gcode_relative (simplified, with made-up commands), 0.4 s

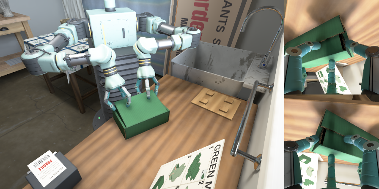R 525 -94 868, 39 15 -91, -11 99 12, 61, tips 0 -42 146, 35 20 145, -29 16 145. L 504 48 869, 42 -5 -91, -15 98 -12, 61, tips 0 45 147, 32 -19 145, -28 -16 145. Base. Camera 1099 -219 1362, -74 29 -60, 37 93 0

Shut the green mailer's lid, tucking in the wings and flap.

T1 G91 G1 X-6.9 Y-7.3 Z-5.7 A1.5 B7.6 C1.1 S70.1
T1 M100 (thumb) 0.0 -3.5 0.3
T1 M100 (index) 4.4 2.4 0.9
T1 M100 (middle) -10.0 7.0 0.9
T2 G91 G1 X-7.3 Y5.8 Z-5.9 A-3.3 B6.9 C-0.8 S67.6
T2 M100 (thumb) 0.0 0.4 0.2
T2 M100 (index) 5.8 -3.9 0.1
T2 M100 (middle) -8.9 -5.4 0.7
